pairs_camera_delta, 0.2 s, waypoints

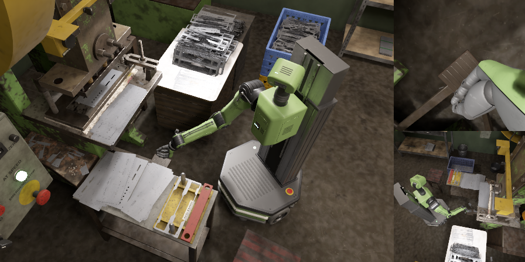R -247 129 2028, -92 8 38, 35 62 70, 0, tips 15 41 124, 22 51 125, 4 49 125, -13 51 122. Base. Camera 1978, 1 -61 -79

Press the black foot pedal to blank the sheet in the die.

position x=+0 y=+14 z=+18 rotation rx=+0.2 ry=-0.1 rz=+0.2 thumb thumb_x=+0 thumb_y=+2 thumb_z=-2 index index_x=-1 index_y=-3 index_z=-1 middle middle_x=+0 middle_y=+0 middle_z=+0 ring ring_x=+0 ring_y=+1 ring_z=+0 | base forward=+0 left=+0 turn_left=+0.0
